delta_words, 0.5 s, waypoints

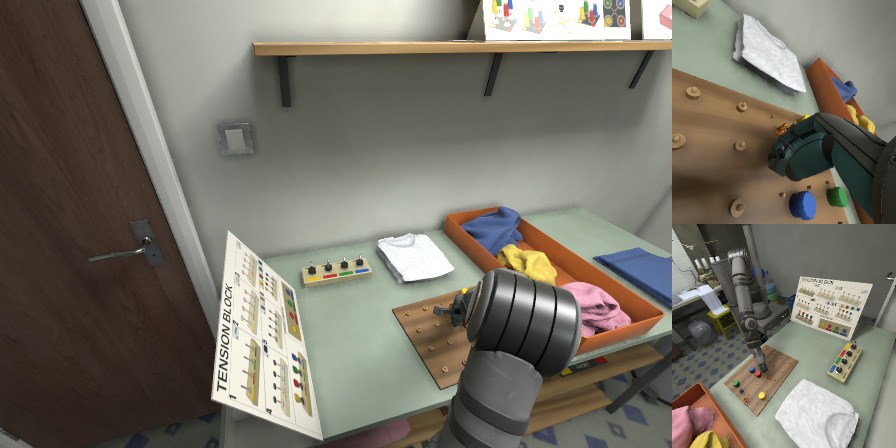R 328 648 491, 0 100 0, 36 0 93, 7, tips 13 30 104, 20 50 105, 5 50 105. Base. Camera 1482, 0 56 83, 100 0 0

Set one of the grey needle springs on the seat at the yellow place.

R left 30 up 80 away 20 close 7t501508497i499494498m500496499
